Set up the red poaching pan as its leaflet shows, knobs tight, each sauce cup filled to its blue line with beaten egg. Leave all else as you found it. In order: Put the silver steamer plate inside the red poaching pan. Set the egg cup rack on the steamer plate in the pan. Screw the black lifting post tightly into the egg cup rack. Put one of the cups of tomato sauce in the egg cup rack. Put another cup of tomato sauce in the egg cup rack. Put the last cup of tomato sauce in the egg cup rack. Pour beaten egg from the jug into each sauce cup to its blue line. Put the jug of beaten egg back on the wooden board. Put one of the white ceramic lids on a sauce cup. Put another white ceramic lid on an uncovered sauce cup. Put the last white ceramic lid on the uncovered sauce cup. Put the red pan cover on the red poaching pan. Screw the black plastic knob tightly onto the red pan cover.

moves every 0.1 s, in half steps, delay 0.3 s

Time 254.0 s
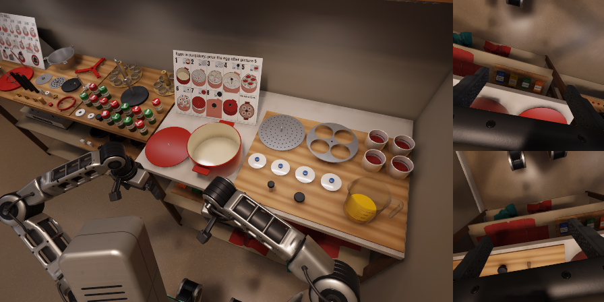C554 R479686320500600500406500535110e533644273 L405692355500600500406500535110e340651327

hold
R500496500 L500496500
R500486500e500486500 L500486500e500486500
R500472500e500470500 L500472500e500470500
R500460500e500458500 L500460500e500458500
R500452500e498456500 L500452500e500456500
R500448500e498456500 L500448500e502456500
R500452500e498458500 L500452500e502456500
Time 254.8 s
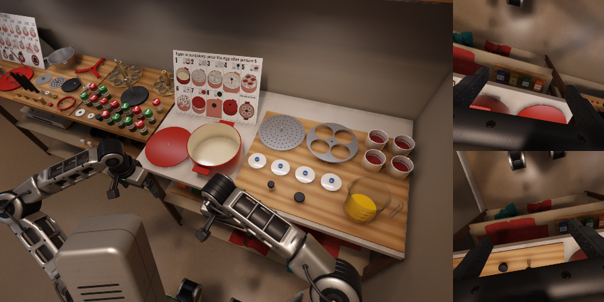C554 R479682320500600500406500535110e532641273 L405688355500600500406500535110e340648327

R500458500e500458500 L500458500e500458500
R500460500e500458500 L500460500e500458500
R500458500e500458500 L500458500e500458500
R500458500e500458500 L500458500e500458500
R500456500e500458500 L500458500e500458500
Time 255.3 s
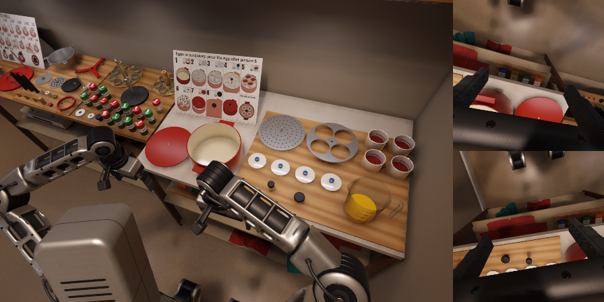C554 R479670320500600500406500535110e532629273 L405677355500600500406500535110e340636327

R500460500e500458500 L500460500e500458500
R500460500e500458500 L500458500e500458500
R500460500e500458500 L500460500e500458500
R500460500e502460500 L500462500e500460500
R500468500e502462500 L500468500e498462502
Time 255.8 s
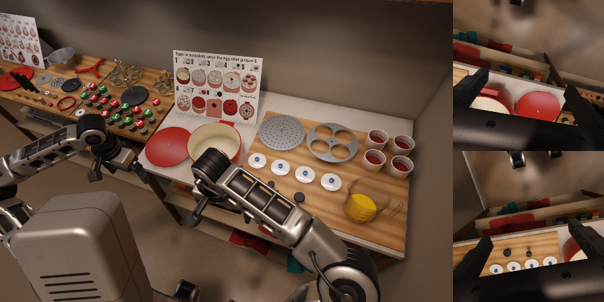C554 R479658320500600500406500535110e532618273 L405664355500600500406500535110e340625327

R500480500e504472501 L500480500e498472502
hold
hold
hold
hold
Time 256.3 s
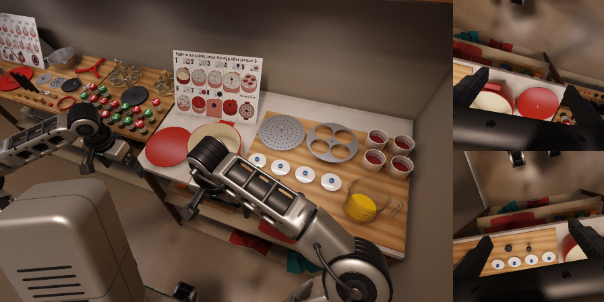C554 R479650319500600500406500535110e533608273 L405656355500600500406500535110e340615327

hold
B500500497
B500500486
B500500469
R502500498 L502498500 B500500452
L504498501 B500500441
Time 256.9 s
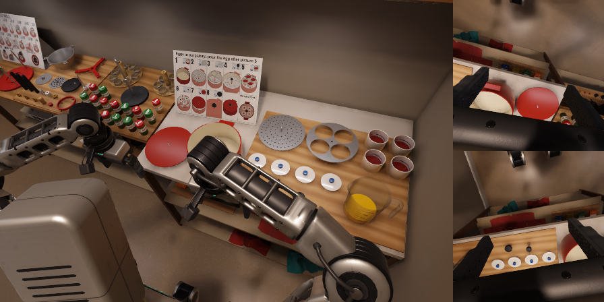C554 R479650319500600500407500535110e533608273 L405657355500600500407500536110e340615327

B500500435
B500500434
B500500440
B500500452
B500500469
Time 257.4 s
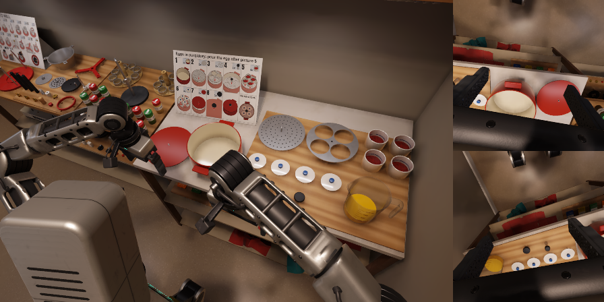C554 R490650309500600500414500551110e535608254 L424656358500600500414500551110e355614342

B501500487
R500500502 L496502499 B508500498
B520500501
B535500501
R503502505 B548500500
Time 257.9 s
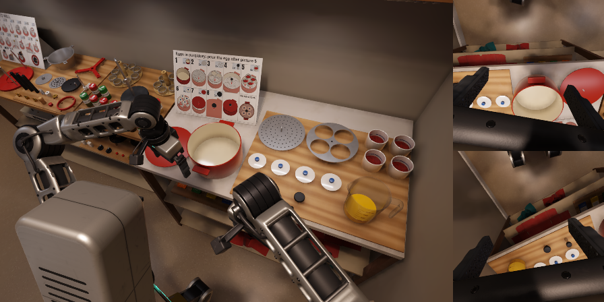C554 R498650299500600500423500564110e535608238 L441656357500600500423500564110e370614352

L503500505 B557500500
B561500500
B561500500
B557500500
B550500500
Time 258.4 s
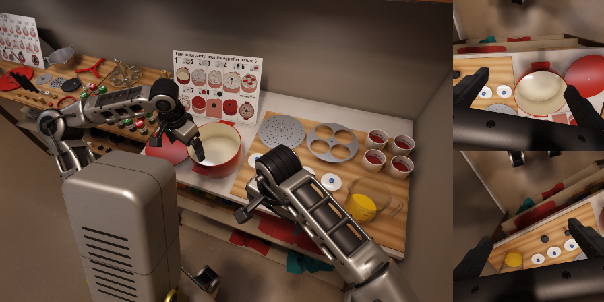C554 R510650315500600500423500563110e547608254 L452656372500600500423500563110e381615367

B539500500
B526500500
B512500500
B502500505
B498500514
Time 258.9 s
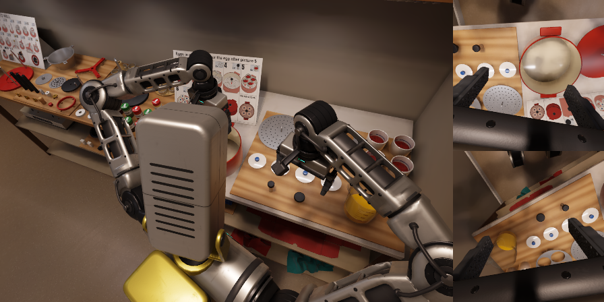C554 R529650337500600500423500563110e565608276 L470657394500600500423500563110e400615389

B499500526
B500500538
L498502502 B501500548
R498500502 B501500557
B500500565
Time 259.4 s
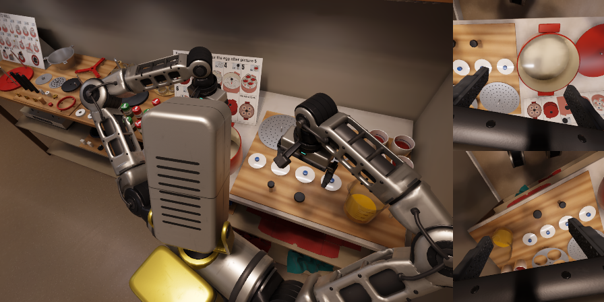C554 R528650342500600500420500560110e567608282 L468656396500600500420500560110e397615388

B500500571
B500500576
B500500579
B500500581
B500500580
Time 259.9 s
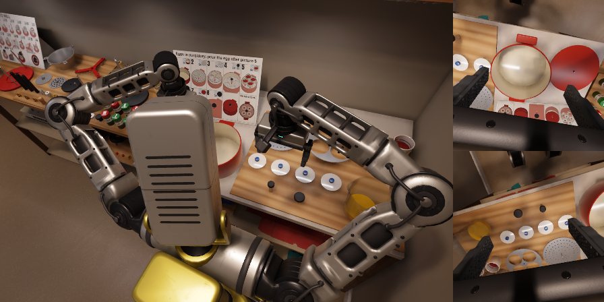C554 R515650355500600500409500542110e566608305 L444657396500600500409500542110e377615372

B500500578
B500500574
B500500569
B500500562
B500500554
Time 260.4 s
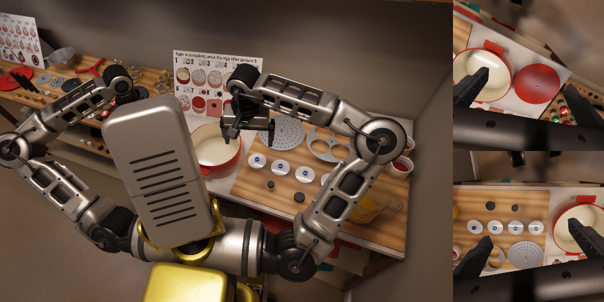C554 R494650368500600500401500513110e557608335 L414657386500600500401500514110e357615344

B500500545
R502500500 B500500534
B500500523
L502498500 B500500511
R502500500
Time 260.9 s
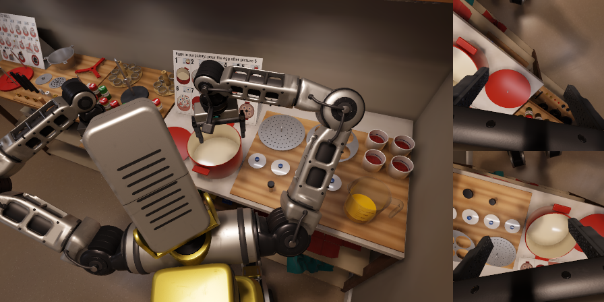C554 R476650374500600500400500492110e544608355 L394657374500600500400500492110e347615320

L502500502
hold
hold
hold
R517520519500506500460 L503514527504524501500
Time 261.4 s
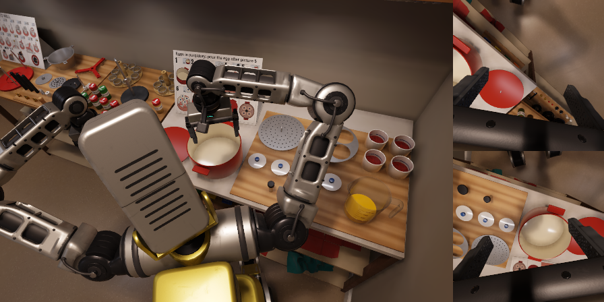C554 R473650374500600500401500487110e542608358 L391656371500600500401500487110e346615316

R535540541500512500460 L508530558508552499500
R552556560500516500460 L513544584513574498500
R559562568500518500468 L515548596515584495500e511524553
R560566570500520500500 L516552599516590493500e512528555
R560568572500522500500 L518552599516592491500e513534559
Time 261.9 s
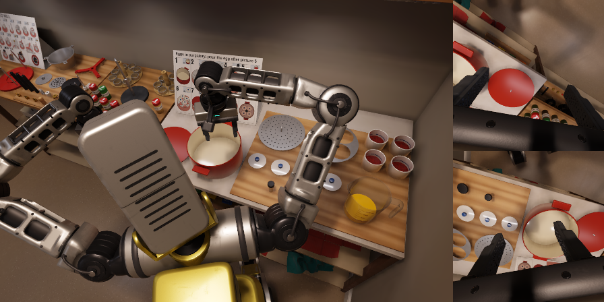C554 R477656380500600500400500493062e545611359 L392661379501600504401500512110e347616320

R560568572500522500500 L520552599514592488500e517542562
R560568572500520498500 L518552599513590486500e526546568
R560568570500520498500 L519552597511590486500e537552574
R560566570502520500500 L518548591509588483500e550554580
R560566570502520500500 L516540576504574487500e558548570
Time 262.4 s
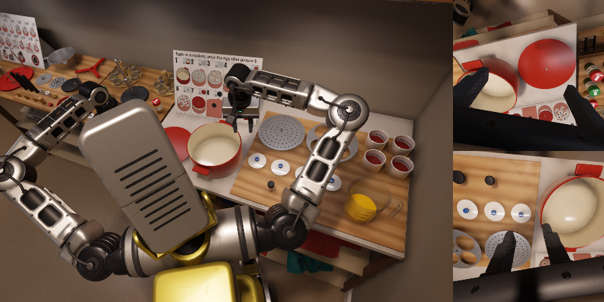C554 R493674399500600499401500512040e555622362 L397674405516598510442501581110e351624336

R560566570502520500500 L512530555504556491500e556538559
R560568572500520500500 L507516530503530494500e535520533
R560568572500520500500 L502506511501510496500
R560566570502520498500
R560566570502520498500
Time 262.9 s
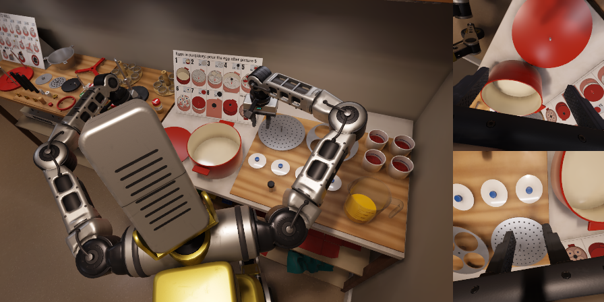C554 R508690416500600500404500528040e558632364 L400684423530595499501501600110e364637354

R558566572502520500500
R556564569502520500500
R546554559502516500500
R534540545502512500500
R518520526502508500500
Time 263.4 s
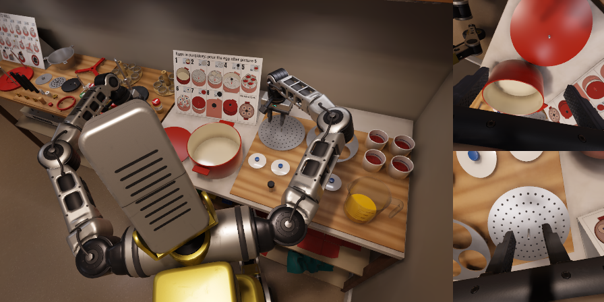C554 R524708434500600499411500546040e555642370 L401685424531595498505500600110e365638356

R504506509
hold
hold
R500526500
R500554500e493520507
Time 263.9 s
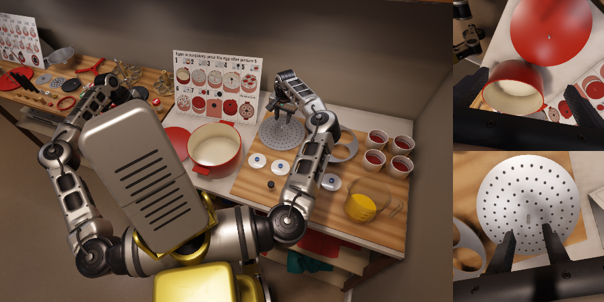C554 R532717444500600500416500554040e549649375 L401685424531595498505500600110e365638356

R500568500
R498562500
R498550500
R500534500
R500516500
